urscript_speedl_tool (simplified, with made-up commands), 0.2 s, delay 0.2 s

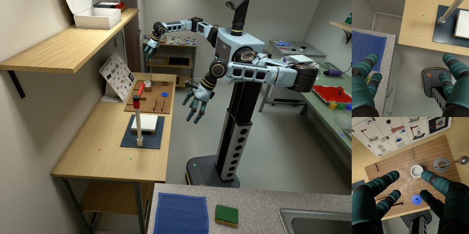R -188 572 1517, -38 92 -1, 36 16 92, 33, tips 18 -25 131, 19 25 131, -19 24 131, -19 -25 131. L 82 512 717, -42 91 -5, -12 0 99, 99, tips 19 58 131, 19 -57 131, -19 -58 131, -19 58 131. Base. Camera 886, 2 60 80, 100 -4 0

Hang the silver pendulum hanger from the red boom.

right: speedl(in_tool([-0.010, 0.190, 0.050, 0.00, 0.10, -0.56]), a=5)
right: rq_move(178)
right: set_thumb([0.000, 0.000, 0.000])
right: set_index([0.000, 0.000, 0.000])
right: set_middle([0.000, 0.000, 0.000])
right: set_ring([0.000, 0.000, 0.000])
left: speedl(in_tool([0.000, 0.002, 0.000, 0.00, 0.00, 0.00]), a=5)
left: rq_move(27)
left: set_thumb([0.000, 0.000, 0.000])
left: set_index([0.000, 0.000, 0.000])
left: set_middle([0.000, 0.000, 0.000])
left: set_ring([0.000, 0.000, 0.000])
set_base([0.000, 0.000, 0.00])
